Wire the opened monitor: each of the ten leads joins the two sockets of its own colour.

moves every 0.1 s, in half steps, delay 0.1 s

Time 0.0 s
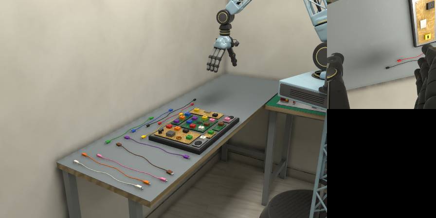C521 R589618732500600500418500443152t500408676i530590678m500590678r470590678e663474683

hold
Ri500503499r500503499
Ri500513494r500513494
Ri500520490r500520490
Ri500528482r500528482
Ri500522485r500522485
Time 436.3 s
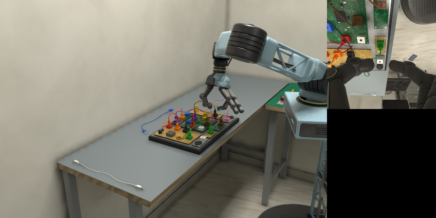C521 R561641627488597479582498443023t500475658i530625657m500522659r470625657e572548529

R471434466501456497500t500500499m500497499e541464471
R457460449503436497500t500507496i500498502m500487494r500497502e543474464
R448484440504422499500t500500501i500503497m500501501r500500499e541484460
R445496432504414501500t500500501i500503497r500502498e539490461
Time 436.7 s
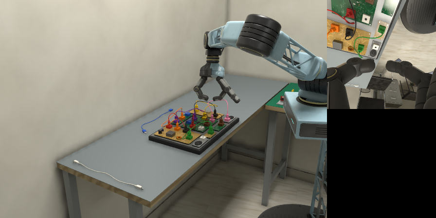C521 R554632619497598478597498475014t500478656i530620661m500515656r470621660e578543524

R442498429504412501500t500497502i500505496r500503497e539492461
R442498429503412501500i500503497r500503497e540490463
R442500429503412503500r500505496e540490467
R442502429503414503500i500505496r500505496e538490470
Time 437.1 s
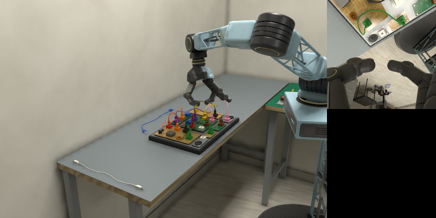C521 R543632604510598483592498539022t500476658i530620661m500522660r470619662e587541516

R442506429504414505500i500505496e535492473
R440512430502412506500r500504497e531496474
R440516432502412506500e528496478
R442522431502412506500e525496481
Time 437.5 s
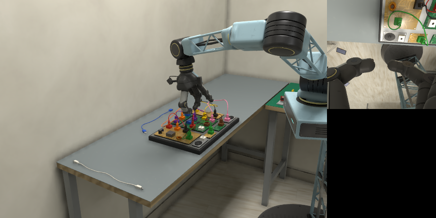C521 R529634588515599496542498591023t500475658i530624657m500522660r470624657e596540509

R442526429500412506500e522498484
R442532429498414507500e517500488
R442538429498414507500e513502489
R442544429498412507500e508502493
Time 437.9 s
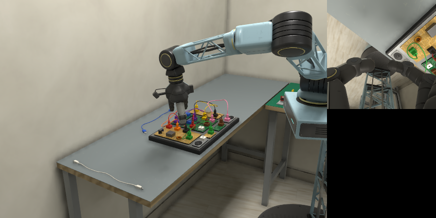C521 R518640575512599503486499599023t500475658i530625657m500522660r470624658e599540506

R442546429498412505500e501504496
R442546431496414506500e496504499
R442546431496414506500e491506503
R442548431496412506500e486506509
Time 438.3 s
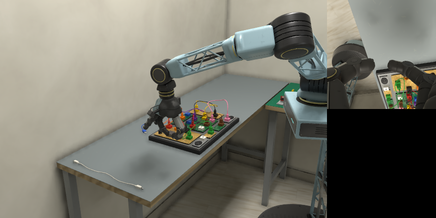C521 R504651557505600507423500564023t500475658i530625657m500522660r470624658e598542505

R442548429495412504500e481508511
R442546431494412502500e475508515
R442546431494412502500e468514517
R442546431494414502500e465516521
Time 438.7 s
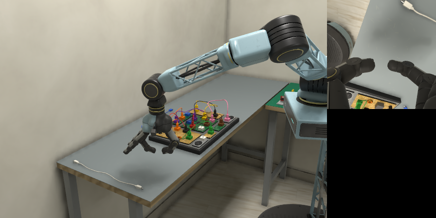C521 R493660544501600506401500511023t500475658i530625657m500522660r470624658e594543507

R442546431494414502500e461522522
R443548433494414500500e457530523
R447548438493420498500e453536525
R455546450496434499500e458536521
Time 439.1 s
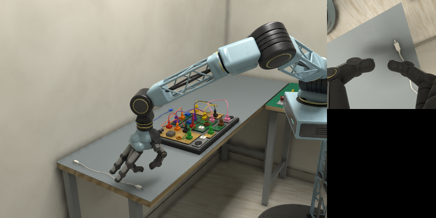C521 R481670528500600502414501449023t500475658i530625657m500522660r470624658e586549511

R468540462496450499500e467532516
R482530479496470501500
R491522492498486501500
R497510499
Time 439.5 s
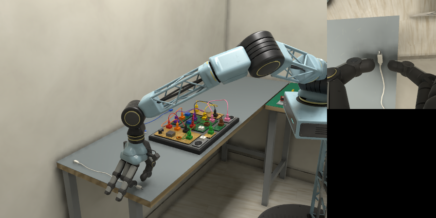C521 R475678521500600500435500424023t500475658i530625657m500522660r470624658e579557514

hold
hold
hold
R499508504500496500500
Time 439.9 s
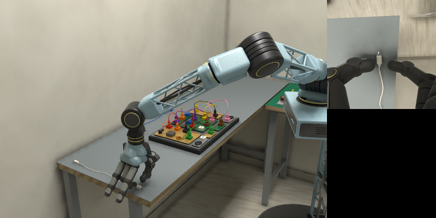C521 R475678521500600500435500424023t500475658i530625657m500522660r470624658e578557515

R500516506500492500500
R499524509500490500500
R501524508500490500500
R499520504
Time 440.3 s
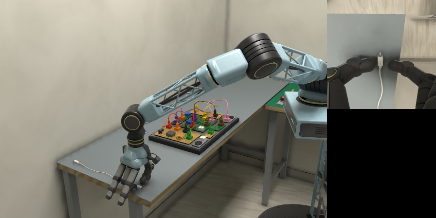C521 R475682522500600500440500420023t500475658i530625657m500522660r470624658e577558515

R501512502
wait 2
Rt500502500m500499500
Rt500505500m500495500
hold
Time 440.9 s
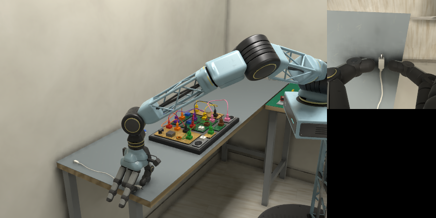C521 R475684522500600500441500419022t500476657i530625657m500522660r470624658e576559516

hold
R500500500t500503500m500495500
Rt500503500
Rm500495500
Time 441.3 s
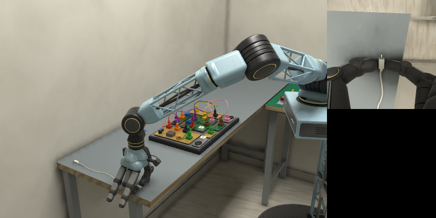C521 R475684522500600500441500419014t500480657i530625657m500517660r470624658e576559516

R500502500t500504500m500495500
Rt500504500m500495500
Rt500500499i500499500m500499499
R500502500500498500500t500501498i500497503m500496497r500498502
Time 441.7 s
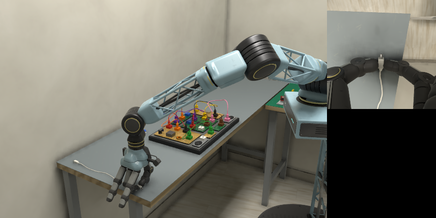C521 R475684522500600500441500419007t500483658i530625657m500513660r470624658e576559516

R500500500t500502498i500493506m500495496r500493506
Rt500503499i500492506m500494498r500490508
Ri500491507m500495498r500490508
Ri500492506r500492506
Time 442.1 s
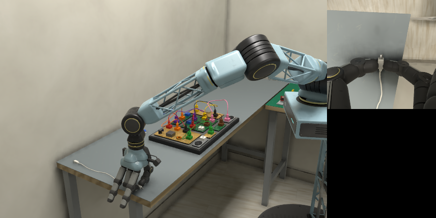C521 R475684522500600500441500419007t500482657i530615665m500512659r470616664e576559516

Rm500495498r500492505
Rt500503499i500499501r500496503
Ri500502499r500502499
Ri500502499r500504497
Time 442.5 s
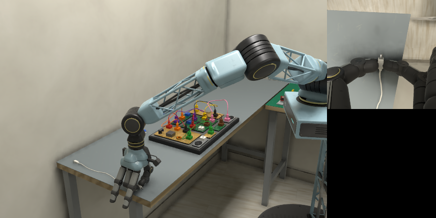C521 R475684522500600500442500419007t500482657i530608670m500512660r470608670e576559516

Rr500502499
Ri500502499r500502499
Rr500502499
Ri500502499r500502499
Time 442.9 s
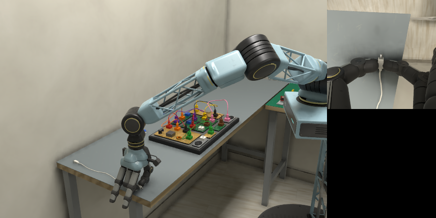C521 R475684522500600500442500419006t500482657i530610669m500512660r470611668e576559516

hold
hold
hold
hold
R500494500i500512490r500508493
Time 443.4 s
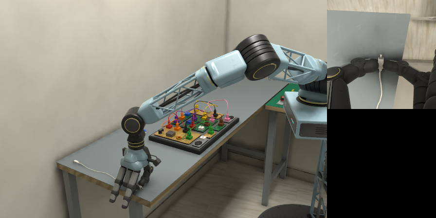C521 R475684522500600500442500419006t500482657i530611668m500512660r470611669e576559516

R503486503
R512472511500504500500i500512490
R524460521500510500500i500507493r500508494
R543450538500516500500i500504496
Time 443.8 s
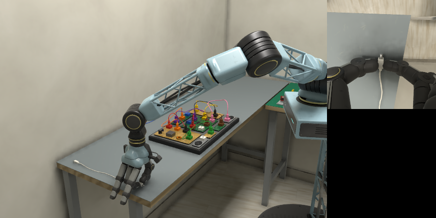C521 R477679524500600500439500421006t500482657i530624657m500512660r470614666e579554516

R564448556500520500500r500508494e544430498
R579450570500526500500e550426498
R590458577499530498500e551426501
R596466583501532497500e549430506
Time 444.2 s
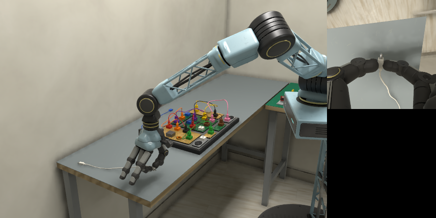C521 R490669536499600499427499431006t500482657i530626655m500512660r470621661e586542516

R598470587501534497500e548434509
R599470584501534497500e546438512
R600470586501534497500e545442514
R600472586501534497500e544446517
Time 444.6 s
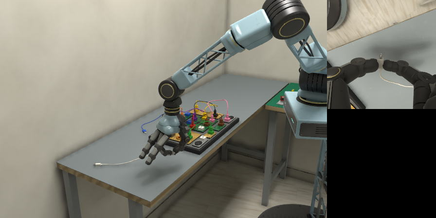C521 R513662556499600499411499453006t500482657i530626655m500512660r470621660e599523520

R597472585501532497500e541450520
R592478583501530497500e535456522
R586490576501530497500e525466519
R568516561501524497500e503486514
